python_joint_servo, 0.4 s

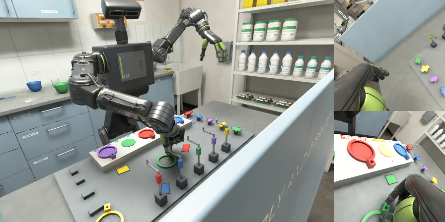R joints 82 25 -93 50 127 -87 -102, 531 -148 28, -2 2 -100, -55 84 3, 6, tips 15 31 124, 16 59 126, 6 44 69, -9 40 61, -21 40 55. L joints -7 129 28 123 103 -57 53, 414 258 300, 0 0 -100, -100 0 0, 96, tips 15 12 123, 21 -106 124, 4 -106 125, -13 -107 122, -28 -104 102. Torso joints 438. Base. Camera 961 -511 423, -70 59 -39, 66 75 -6
right.servo_j([1.428, 0.440, -1.631, 0.873, 2.215, -1.522, -1.786])
right.gripper.move(0.006)
right.move_thumb(0.015, 0.031, 0.124)
right.move_index(0.016, 0.059, 0.126)
right.move_middle(0.006, 0.044, 0.069)
right.move_ring(-0.009, 0.040, 0.061)
right.move_little(-0.021, 0.040, 0.055)
left.servo_j([-0.120, 2.250, 0.490, 2.150, 1.796, -1.001, 0.928])
left.gripper.move(0.096)
left.move_thumb(0.015, 0.012, 0.123)
left.move_index(0.021, -0.106, 0.124)
left.move_middle(0.004, -0.106, 0.125)
left.move_ring(-0.013, -0.107, 0.122)
left.move_little(-0.028, -0.104, 0.102)
torso.move(0.438)
base.move(0.000, 0.000, 0.000)

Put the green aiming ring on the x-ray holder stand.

right.servo_j([1.498, 0.533, -1.664, 1.022, 2.265, -1.448, -1.641])
right.gripper.move(0.000)
right.move_thumb(0.016, 0.044, 0.121)
right.move_index(0.017, 0.046, 0.121)
right.move_middle(0.006, 0.044, 0.066)
right.move_ring(-0.009, 0.041, 0.057)
right.move_little(-0.021, 0.040, 0.053)
left.servo_j([-0.115, 2.252, 0.496, 2.144, 1.807, -1.009, 0.920])
torso.move(0.435)
